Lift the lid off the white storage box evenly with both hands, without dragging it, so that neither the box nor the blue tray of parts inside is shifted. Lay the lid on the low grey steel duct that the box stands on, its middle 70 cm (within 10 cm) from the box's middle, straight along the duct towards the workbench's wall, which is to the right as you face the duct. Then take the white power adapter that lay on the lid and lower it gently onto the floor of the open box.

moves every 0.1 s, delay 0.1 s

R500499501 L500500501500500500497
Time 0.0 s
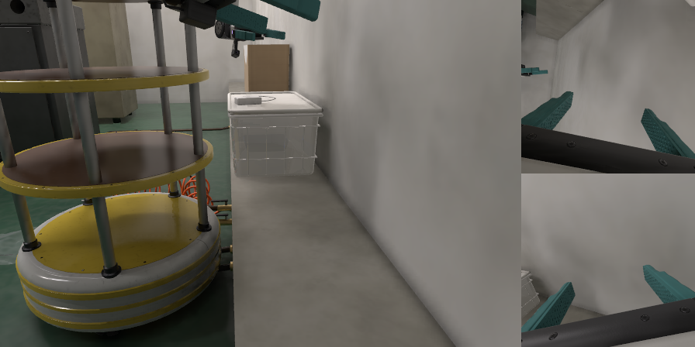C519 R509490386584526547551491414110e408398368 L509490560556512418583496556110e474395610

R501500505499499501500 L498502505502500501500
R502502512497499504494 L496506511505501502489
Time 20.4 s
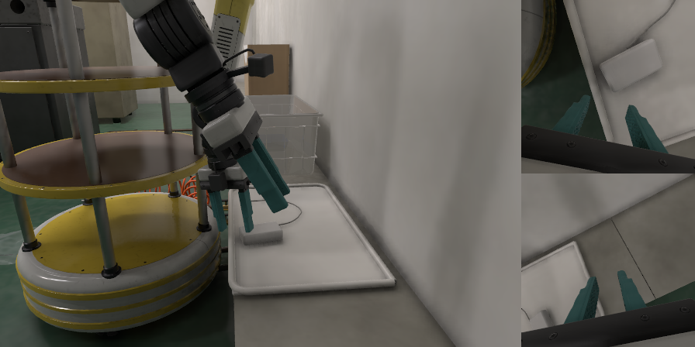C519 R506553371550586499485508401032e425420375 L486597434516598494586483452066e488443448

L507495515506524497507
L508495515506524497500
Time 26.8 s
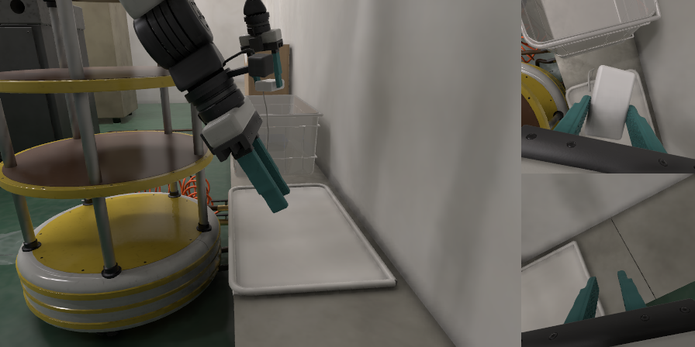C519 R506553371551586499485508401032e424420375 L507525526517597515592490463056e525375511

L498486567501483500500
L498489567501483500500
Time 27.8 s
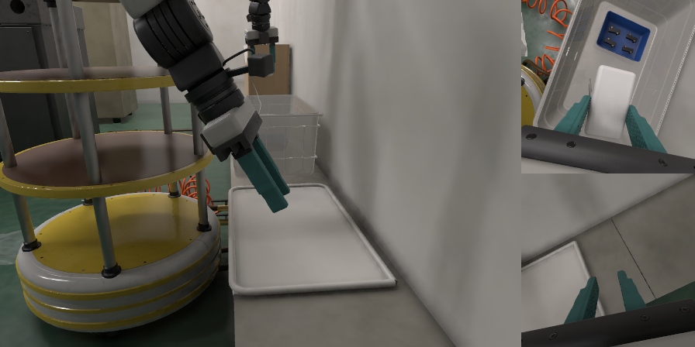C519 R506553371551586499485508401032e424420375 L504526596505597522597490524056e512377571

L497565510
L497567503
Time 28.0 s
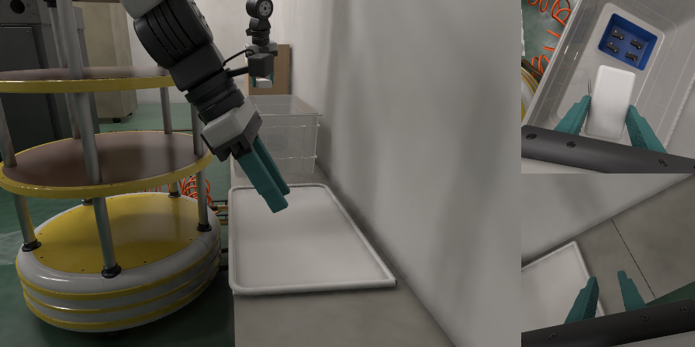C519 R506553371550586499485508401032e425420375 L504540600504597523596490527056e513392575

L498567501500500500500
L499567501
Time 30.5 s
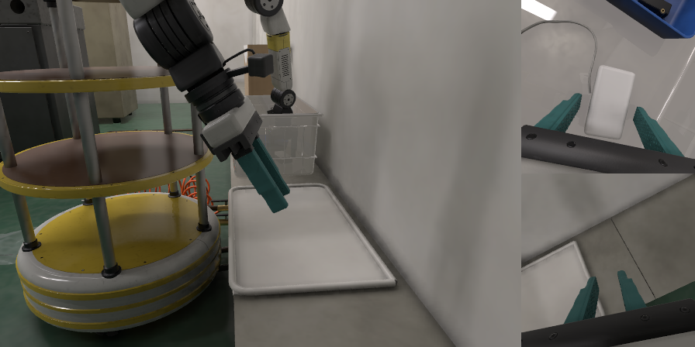C519 R506553371550586499485508401032e424420375 L525609605503597523593489534084e504461563

L501482499
L500470498
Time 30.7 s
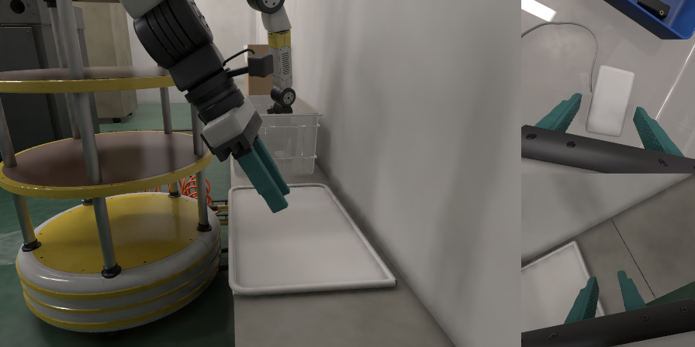C519 R506553371550586499485508401032e424420375 L525605604503597523593489534084e507456564

L498459497
L495450497
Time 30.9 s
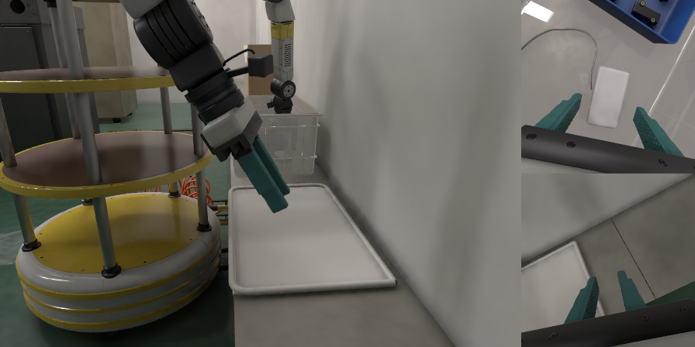C519 R506553371550586499485508401032e424420375 L524596603503597523593489534084e512446565

L493444498
L491442499
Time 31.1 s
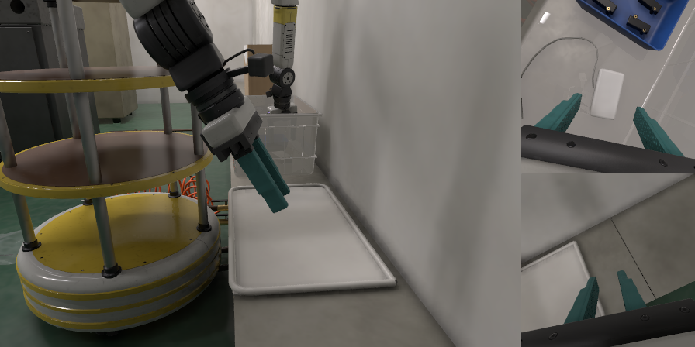C519 R506553371550586499485508401032e424420375 L523583603504597523593488534084e516432568

L490442499
L490442499
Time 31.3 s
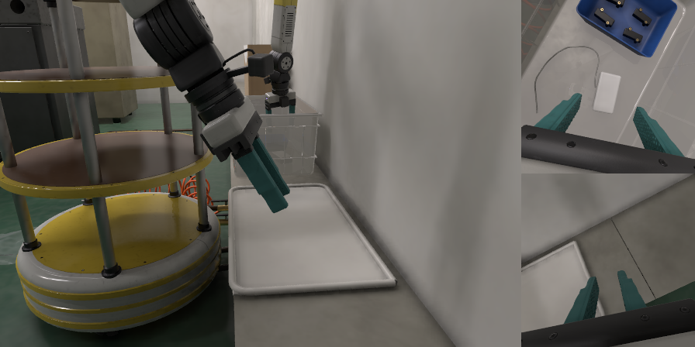C519 R506553371551586499485508401032e424420375 L521570602504597523593488534084e518418570

L491442499
L491443500
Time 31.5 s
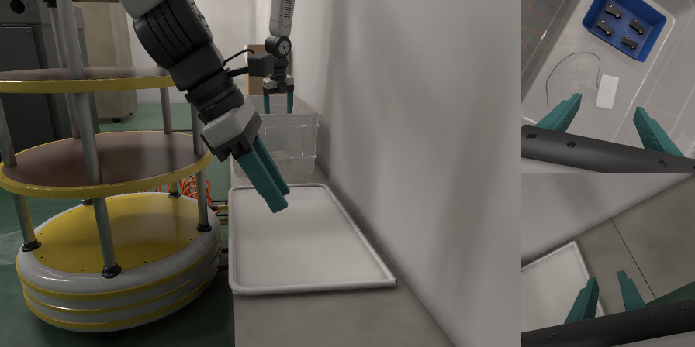C519 R506553371551586499485508401032e424420375 L519557602504597523593488534084e518405571

L491447500e498448494
L492455500e497456492
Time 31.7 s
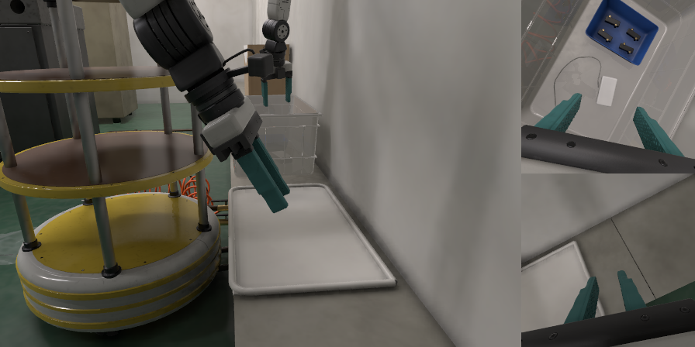C519 R506553371551586499485508401032e424420375 L517545602504597523593488534084e517393570

L495467500e495467495
L496479502
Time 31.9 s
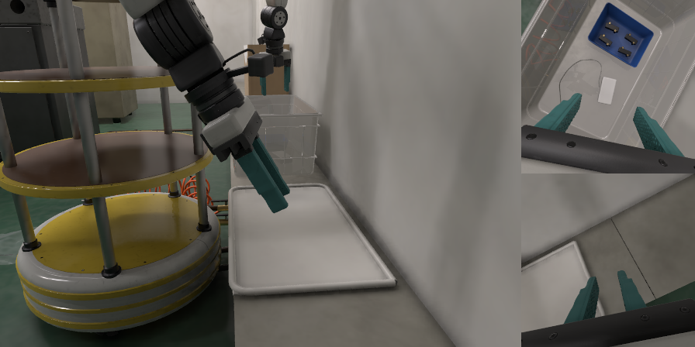C519 R506553371551586499485508401032e424420375 L516537601504597523593489534084e515385569

L497489502
L499496501
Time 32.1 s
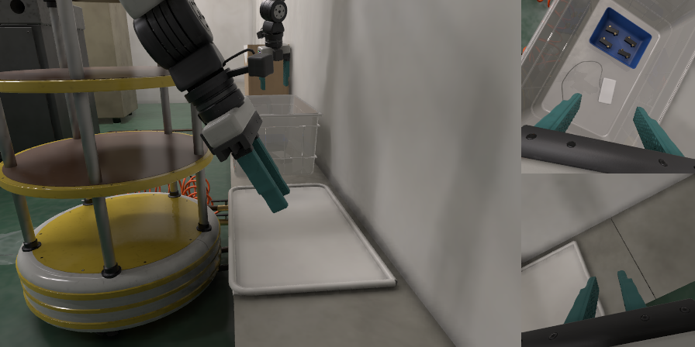C519 R506553371550586499485508401032e424420375 L515534601503597523593489534084e515382569

hold
L500501501
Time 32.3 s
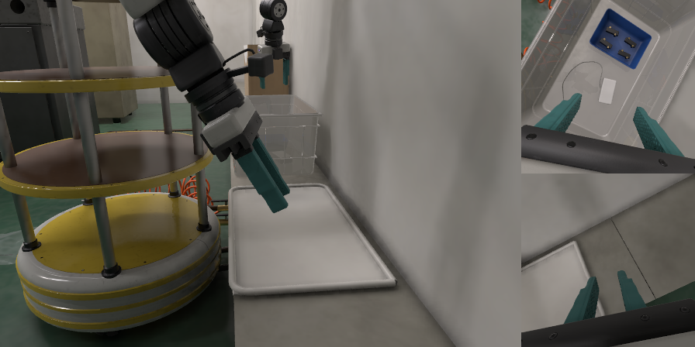C519 R506553371550586499485508401032e425420375 L515534601503597523593489534084e515382569

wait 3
L500501502
hold
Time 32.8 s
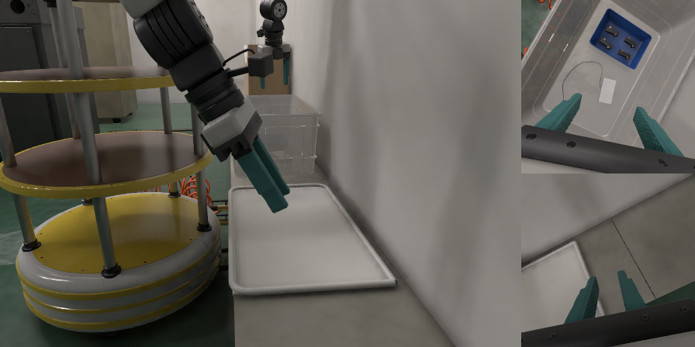C519 R506553371550586499485508401032e424420375 L515534601503597523593489534084e515382569

hold
L500501501
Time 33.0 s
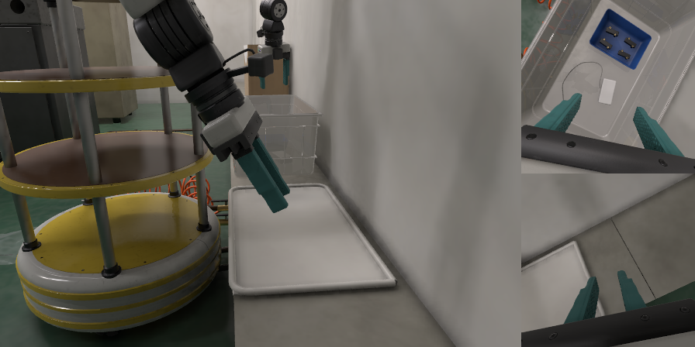C519 R506553371550586499485508401032e424420375 L515534602503597523593489534084e515382569

hold
hold
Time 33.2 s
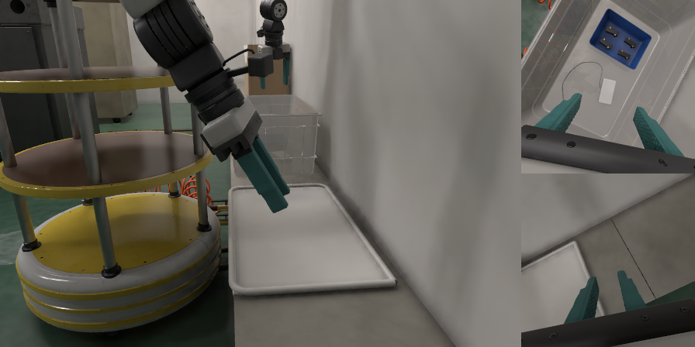C519 R506553371550586499485508401032e424420375 L515534602503597523593489534084e515382569

hold
hold
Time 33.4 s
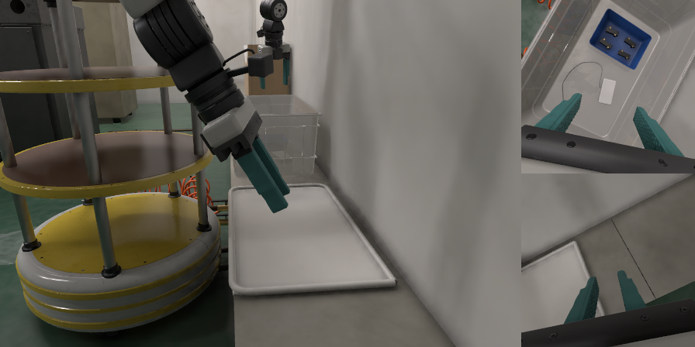C519 R506553371550586499485508401032e424420375 L515534602503597523593489534084e515382569

hold
hold
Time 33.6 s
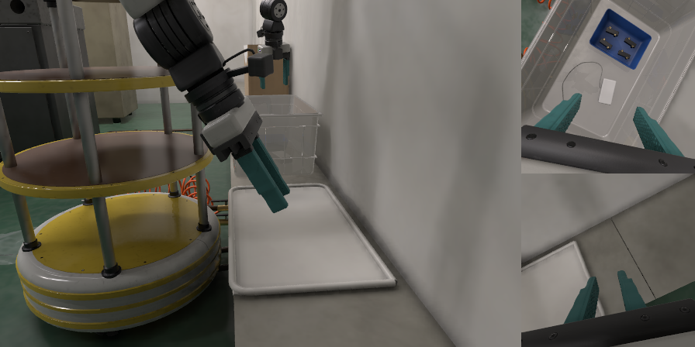C519 R506553371550586499485508401032e424420375 L515534602503597523593489534084e515382569

done
